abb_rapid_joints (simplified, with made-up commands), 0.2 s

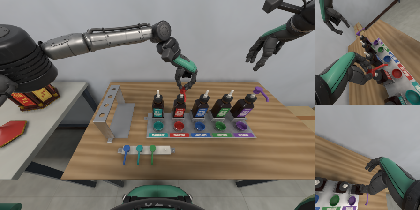R joints 139 74 -116 105 79 -77 48, 518 -371 333, 0 0 -100, 96 -29 0, 52, tips 15 13 124, 23 80 126, 6 80 125, -10 40 66, -21 39 60. L joints 105 16 -95 78 118 -56 -33, 492 -114 241, 1 -2 -100, -2 100 -2, 8, tips 15 -35 124, 24 -58 125, 6 -58 124, -10 -40 66, -21 -39 59. Torso joints 266. Base. Head 0 41. Camera 125 0 519, 68 0 -73, 0 -100 0
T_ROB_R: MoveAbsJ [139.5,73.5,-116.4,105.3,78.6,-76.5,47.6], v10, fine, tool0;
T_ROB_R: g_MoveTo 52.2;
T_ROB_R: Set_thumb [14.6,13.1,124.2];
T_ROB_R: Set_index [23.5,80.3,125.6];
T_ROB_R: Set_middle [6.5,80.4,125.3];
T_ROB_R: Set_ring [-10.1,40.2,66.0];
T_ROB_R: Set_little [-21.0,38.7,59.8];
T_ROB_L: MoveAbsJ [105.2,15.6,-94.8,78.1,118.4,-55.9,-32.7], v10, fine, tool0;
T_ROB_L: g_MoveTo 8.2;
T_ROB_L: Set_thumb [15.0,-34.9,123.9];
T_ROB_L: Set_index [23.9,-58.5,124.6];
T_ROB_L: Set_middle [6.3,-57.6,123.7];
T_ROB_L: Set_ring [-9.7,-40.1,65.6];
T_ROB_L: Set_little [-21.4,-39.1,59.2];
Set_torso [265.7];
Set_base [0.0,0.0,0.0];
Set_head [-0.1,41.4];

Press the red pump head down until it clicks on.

T_ROB_R: MoveAbsJ [139.3,73.1,-116.4,104.7,78.8,-76.3,47.5], v20, fine, tool0;
T_ROB_R: g_MoveTo 52.4;
T_ROB_R: Set_thumb [15.0,12.8,124.2];
T_ROB_R: Set_index [23.3,80.6,125.7];
T_ROB_R: Set_middle [6.3,80.7,125.3];
T_ROB_R: Set_ring [-10.2,40.3,66.0];
T_ROB_R: Set_little [-20.6,38.6,59.8];
T_ROB_L: MoveAbsJ [104.4,15.3,-95.5,77.4,118.1,-56.3,-33.1], v40, fine, tool0;
T_ROB_L: g_MoveTo 0.0;
T_ROB_L: Set_thumb [16.0,-43.8,121.5];
T_ROB_L: Set_index [23.1,-54.8,124.1];
T_ROB_L: Set_middle [6.2,-57.1,124.2];
T_ROB_L: Set_ring [-9.7,-40.1,63.1];
T_ROB_L: Set_little [-21.3,-39.0,57.1];
Set_base [0.1,-0.1,0.0];
